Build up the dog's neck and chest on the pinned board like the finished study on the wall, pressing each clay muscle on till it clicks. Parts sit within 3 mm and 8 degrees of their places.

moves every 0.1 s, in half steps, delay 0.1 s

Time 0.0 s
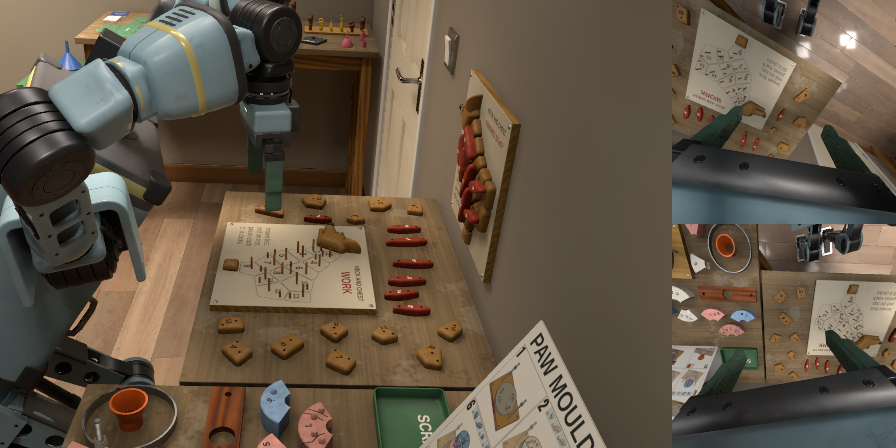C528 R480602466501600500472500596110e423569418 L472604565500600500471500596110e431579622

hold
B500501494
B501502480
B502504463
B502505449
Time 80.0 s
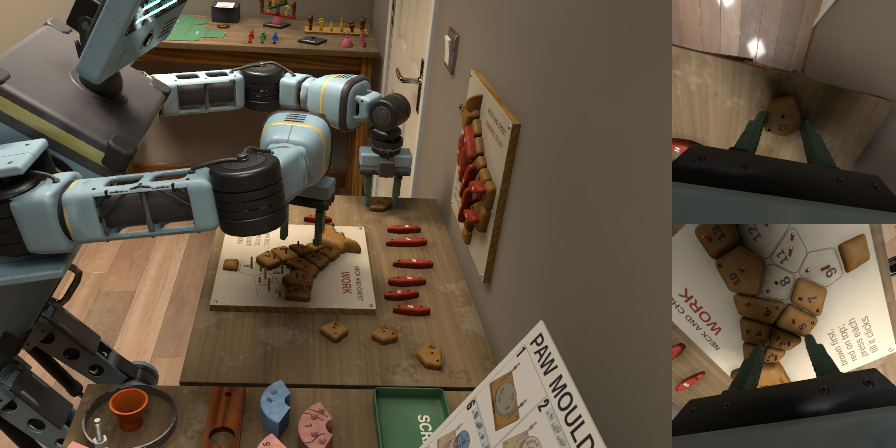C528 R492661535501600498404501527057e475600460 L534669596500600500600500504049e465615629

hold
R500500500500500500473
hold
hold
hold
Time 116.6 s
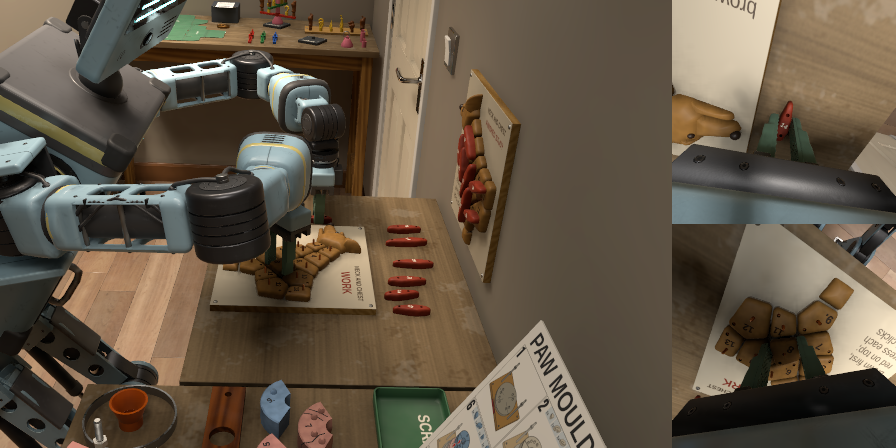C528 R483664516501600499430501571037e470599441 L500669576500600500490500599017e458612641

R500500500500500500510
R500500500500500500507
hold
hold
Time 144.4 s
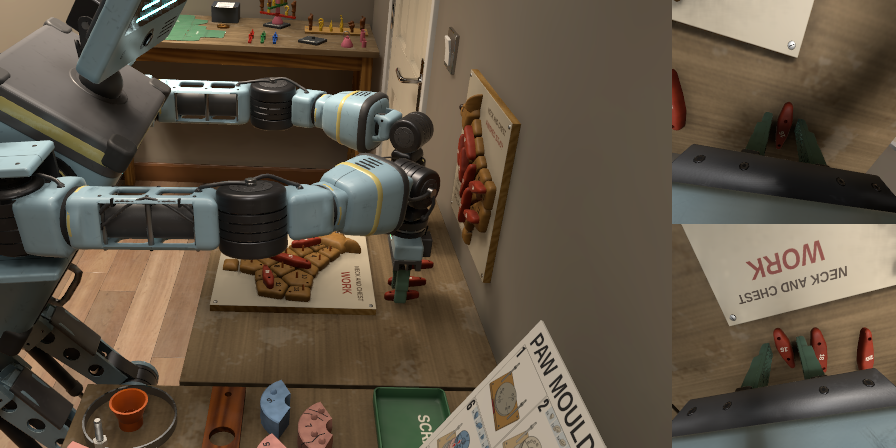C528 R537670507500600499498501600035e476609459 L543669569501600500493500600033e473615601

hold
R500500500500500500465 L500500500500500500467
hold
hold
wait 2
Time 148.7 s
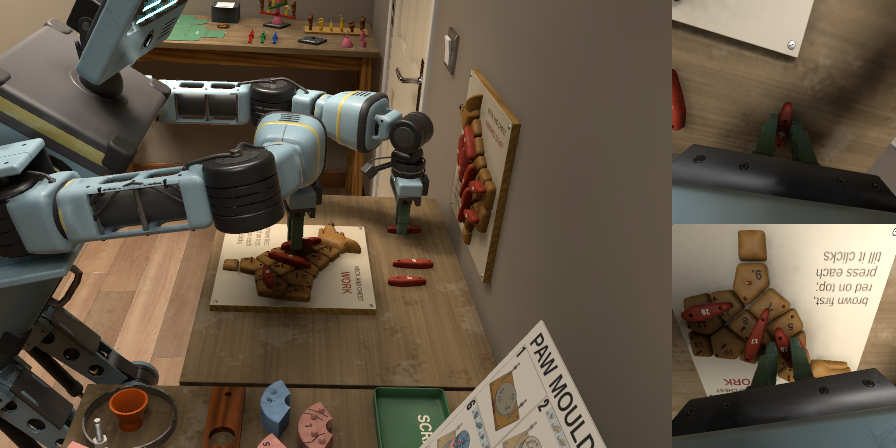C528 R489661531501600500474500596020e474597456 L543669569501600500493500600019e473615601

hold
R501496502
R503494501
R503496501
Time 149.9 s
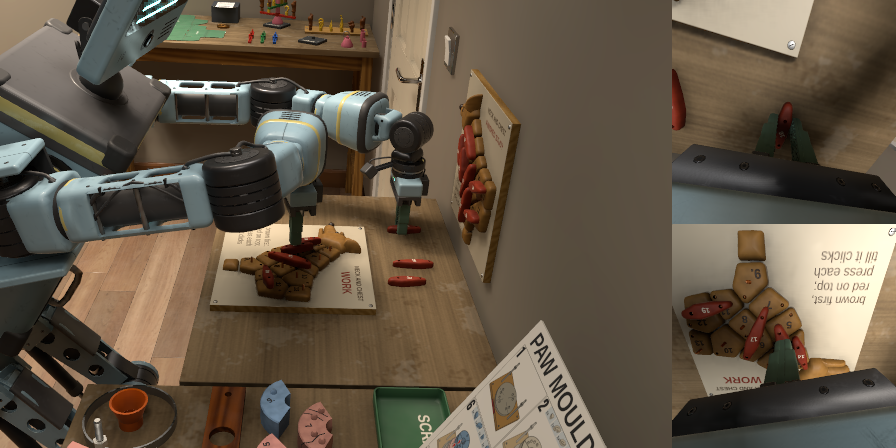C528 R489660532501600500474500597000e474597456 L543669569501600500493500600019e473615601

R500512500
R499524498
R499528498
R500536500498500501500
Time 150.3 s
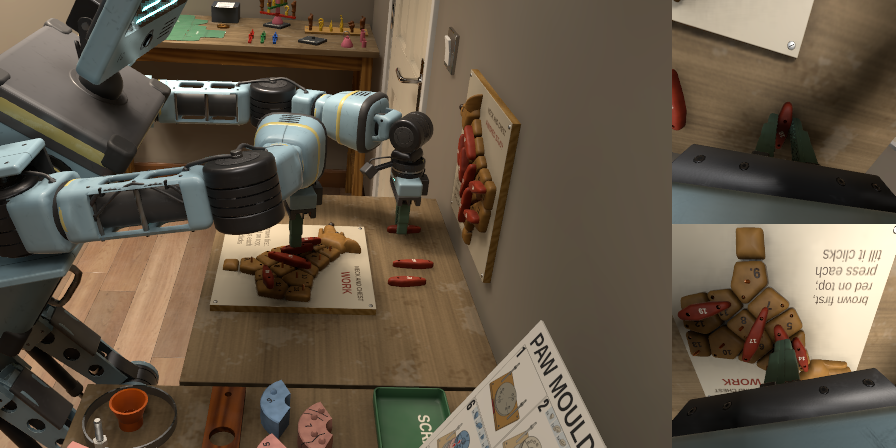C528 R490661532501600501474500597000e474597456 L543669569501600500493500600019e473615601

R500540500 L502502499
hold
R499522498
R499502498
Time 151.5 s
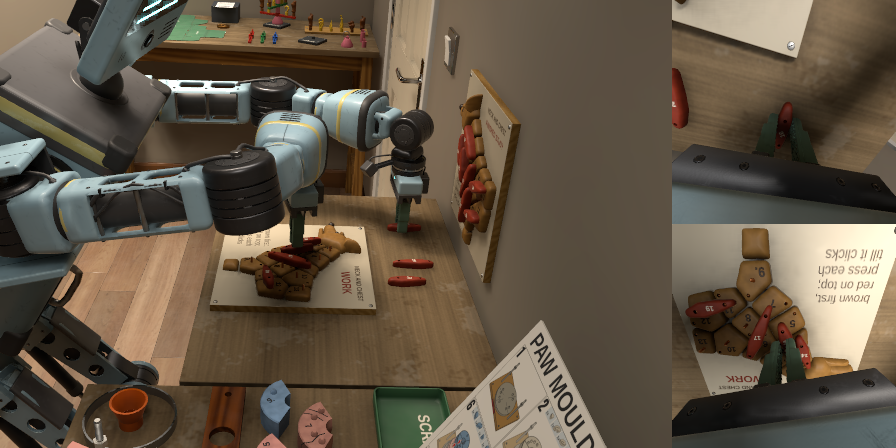C528 R490660530501600499474501597015e474597455 L543667569501600500493500600019e473615601

R537492416e484498429 L486438486501474502500e495464504
R544492400e479506422 L464450465501464502500
R547490392e474506420 L444466443498460501500
R547492388500500500500e468502422 L431486431498456501500
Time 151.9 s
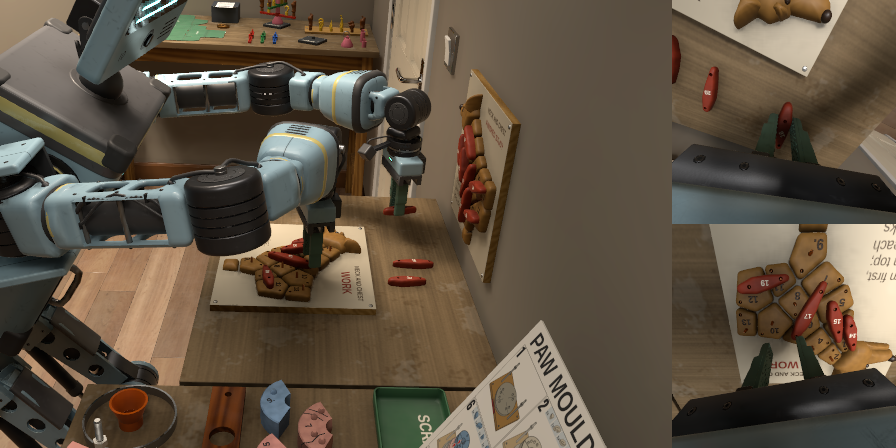C528 R499658511501600500474501597034e470597442 L538656563500600500472500596019e472607602

R548490390 L425496427500454500500
R547490392 L422504424500454500500
R548490394499500498500 L424502423498454501500
R540492408 L424502423499454503500
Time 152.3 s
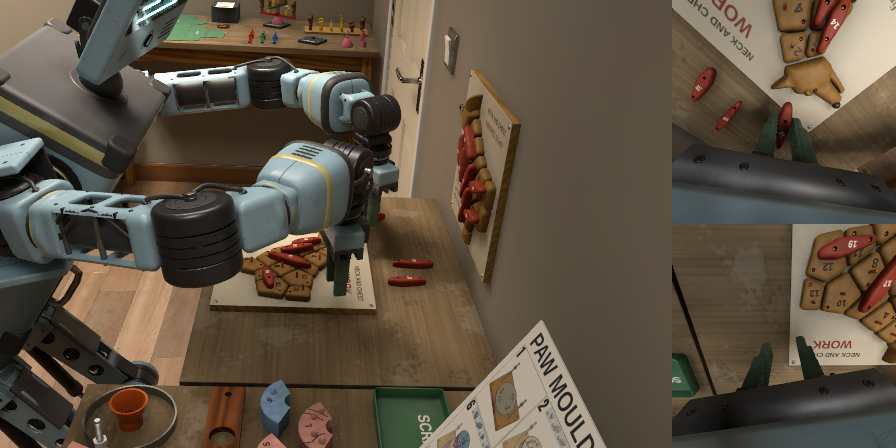C528 R509656486501600500474500597034e463598426 L521655547501600501441500581019e471606606

R532492424e480500471 L427504426499454503500e499488477
R522496448e487496484 L435504436500458500500e499490477
R514496471 L443502445500466500500e501494476
R507500486 L461500462498476501500
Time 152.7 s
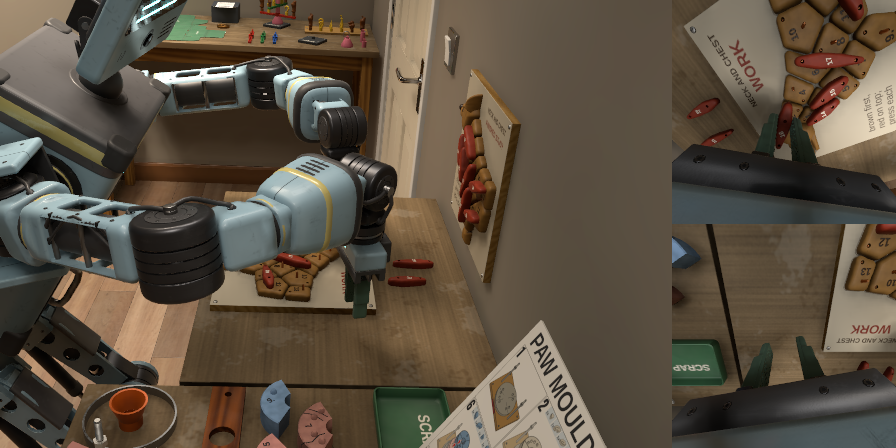C528 R515655472501600500474501596034e459599419 L506656532501600501418500558019e472604602

L478500477498486501500
L489508489
L498506494
L500506500
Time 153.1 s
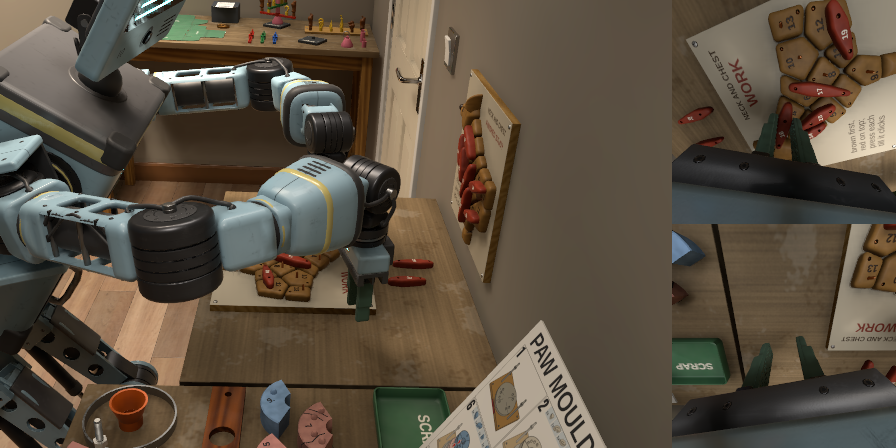C528 R516654470501600499474501597034e459599418 L502656527500600500414500550019e472604599

L501506502
hold
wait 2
L500502500
L500508500500502500500
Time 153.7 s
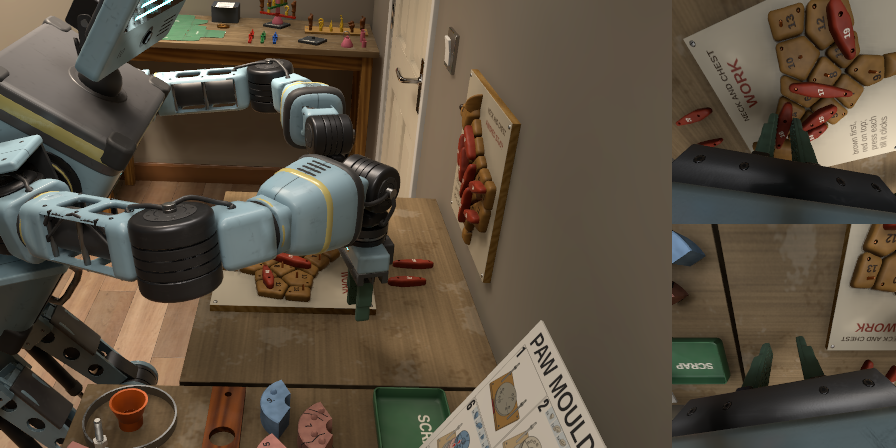C528 R516654471501600499474501597034e459599418 L502657528500600500414500550019e472605599

L500514500
L500518500
L500516500
L500512500
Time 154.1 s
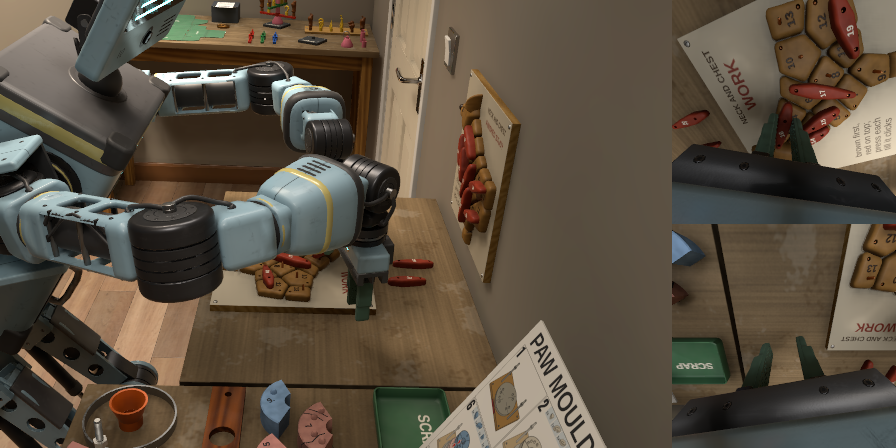C528 R516654471501600499474501597034e459599418 L502660528500600500414500551019e472606599

hold
L500502500
hold
hold
L500500500500500500510
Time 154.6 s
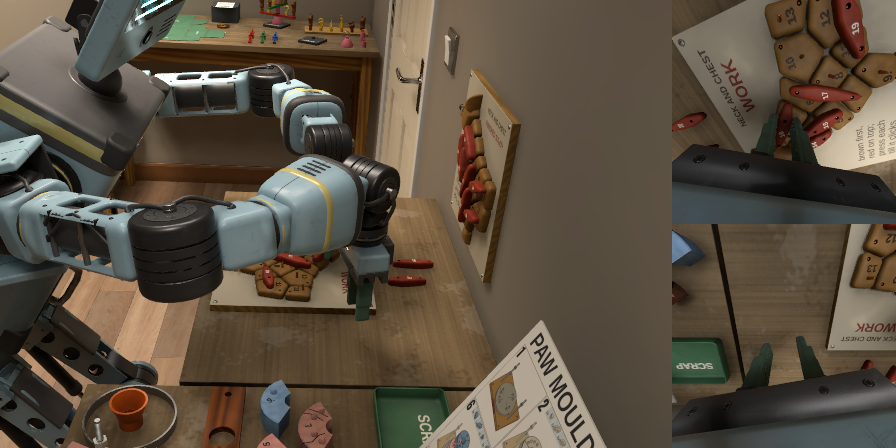C528 R516654471501600499474501597034e459599418 L502661528500600500414500551019e472607599

L500500500500500500507
hold
hold
L500498500
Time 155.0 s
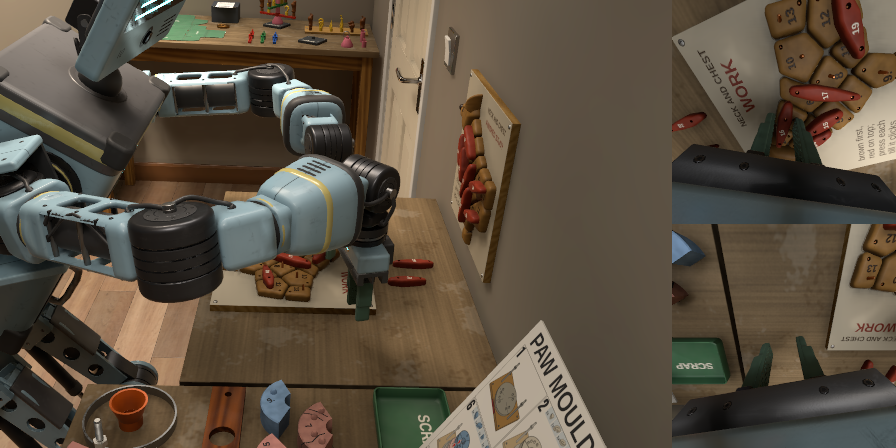C528 R516654471501600499474501597034e459599418 L502661528500600500414500551026e472607599

L500492500
L502488506
L507490512
L508494514
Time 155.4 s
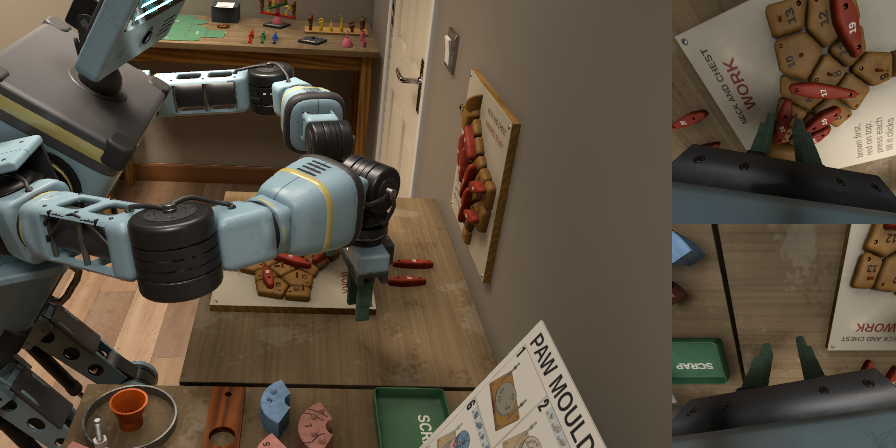C528 R516654471501600499474501597034e459599418 L502660528500600500414500551026e472607599

hold
hold
hold
L502500499500500500474
hold
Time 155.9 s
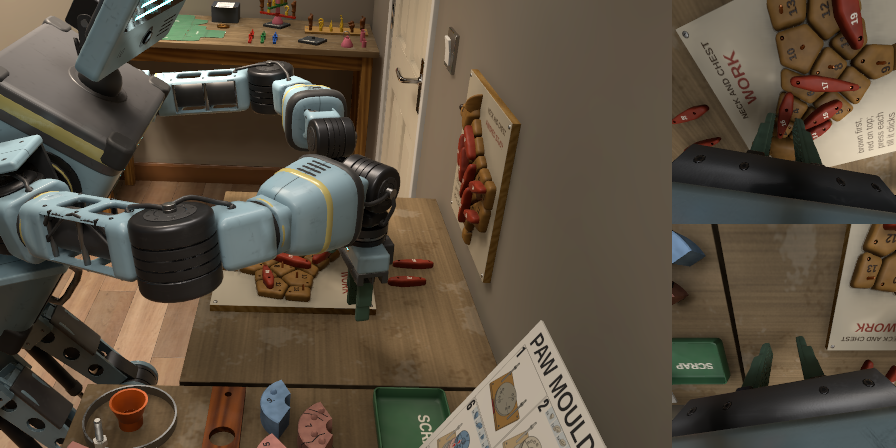C528 R516654471501600499474501597034e459599418 L503659530500600500414500551026e472606600

L500500500
hold
hold
hold
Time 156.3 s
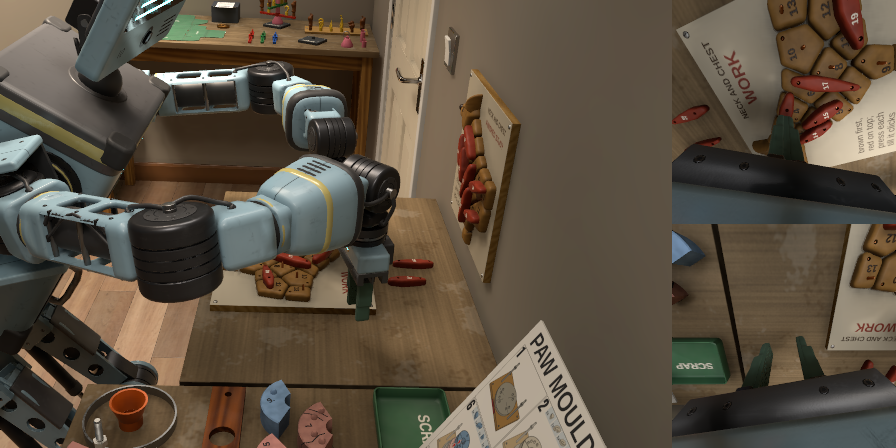C528 R516654471501600499474501597034e459599418 L503659530500600500414500551000e472606600

L500504500
L500512500
L500520500
L500526500
L500536500
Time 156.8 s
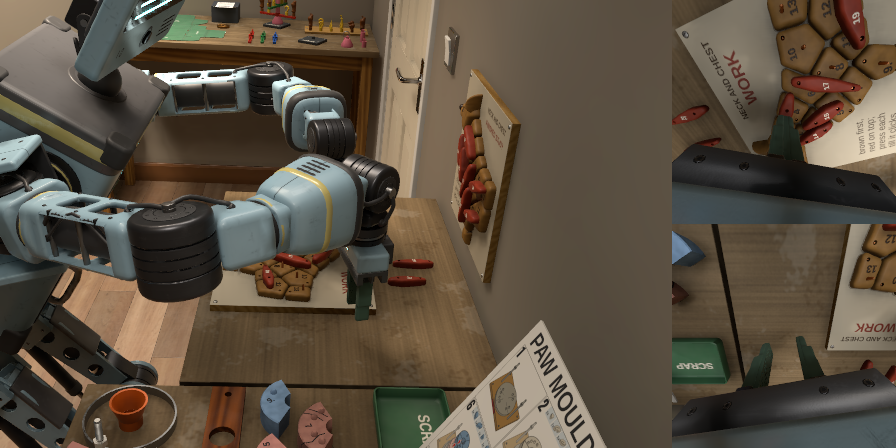C528 R516654471501600499474501597034e459599418 L503660530501600500414501551000e472607600

L500544500
L500548500
L500550500
L500538500
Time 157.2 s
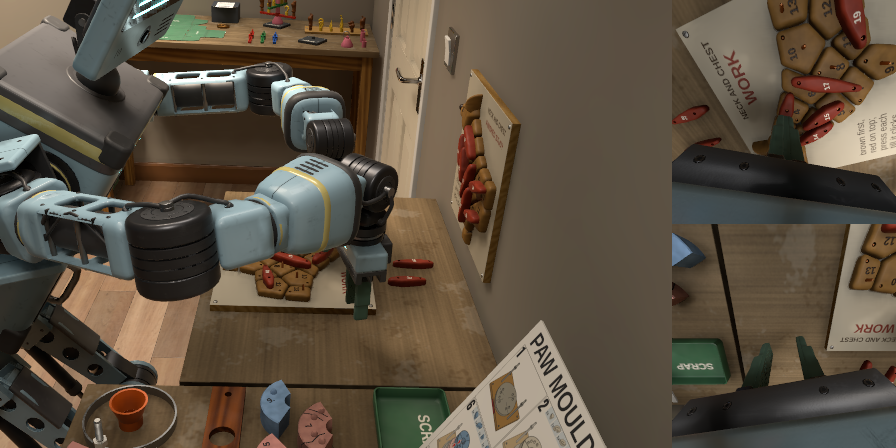C528 R516654471501600499474501597034e459599418 L503660530501600500414501551000e472607600

L500516500e500498500
L500502500
L500496500
L500494500
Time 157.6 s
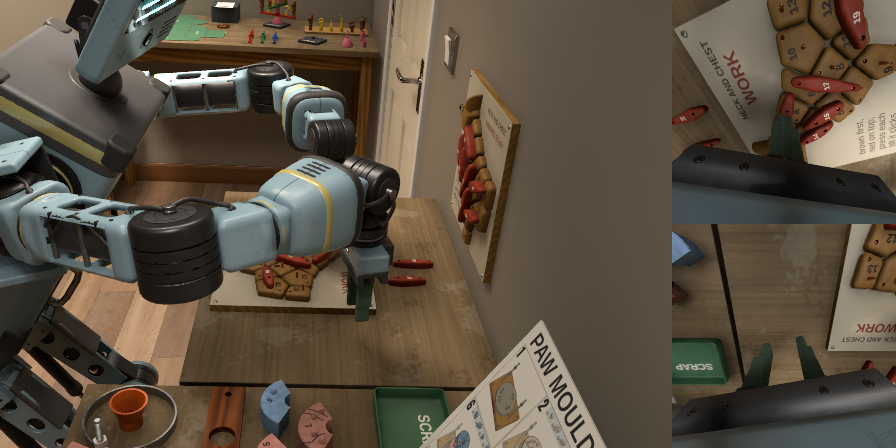C528 R516655470501600499474501597034e459599418 L503660530500600500414500551000e472606600

hold
hold
hold
R508502514 L502498516500500500534
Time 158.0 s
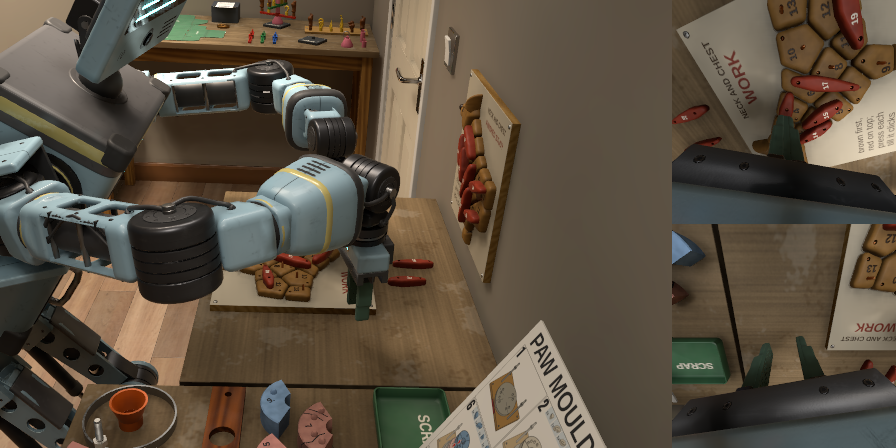C528 R516654471501600499474501597034e459599418 L503659530500600500414500551000e472606600

R515504533500502500500 L507496538
R528506560500504500500 L513494575
R542508582500506500500 L518492603
R549510599500506500500 L521490621e475492594
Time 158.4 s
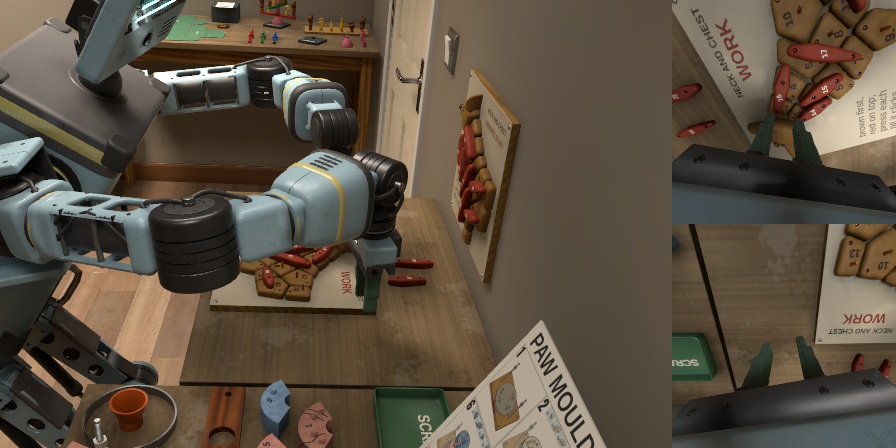C528 R521655480501600500476501597034e463599425 L505658541500600500414500551033e471606608

R554510606500508500500 L521488627
R554510606500508500500e541506624 L520488630
R553510604500508500500 L521488625502500499500
R546510592499506498500 L519490611
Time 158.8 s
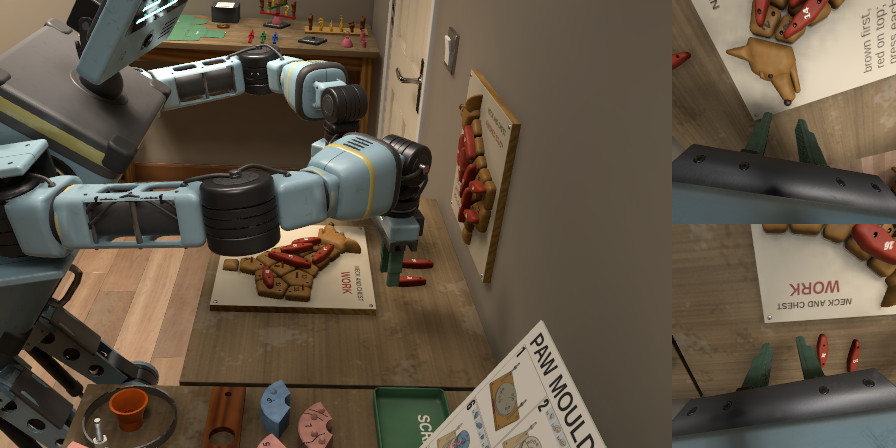C528 R532657503500600499482501598034e473601449 L510655570500600500414500551034e464605629

R538510573499504498500 L516492593
R528504549500504500500 L511494565
R516502528 L507496538
R507502512 L504498516
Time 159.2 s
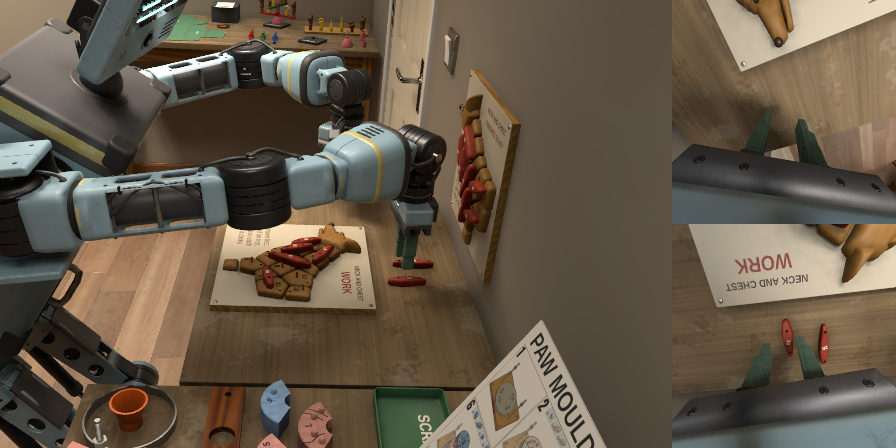C528 R539659517500600499485501599034e476605473 L512654587500600500414500551034e458606641

hold
L500500500
R500500500
hold
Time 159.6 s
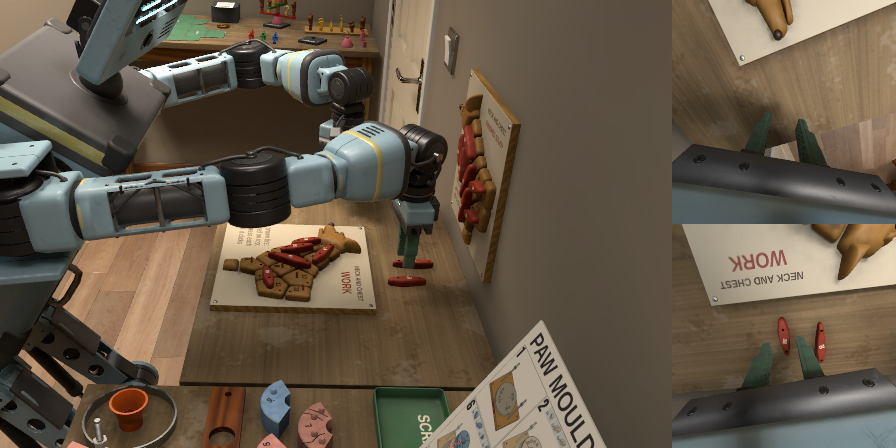C528 R540659518500600499485501599034e475606476 L513654589500600500414500551034e457606641

hold
hold
R500512500
R500526500
R500542500
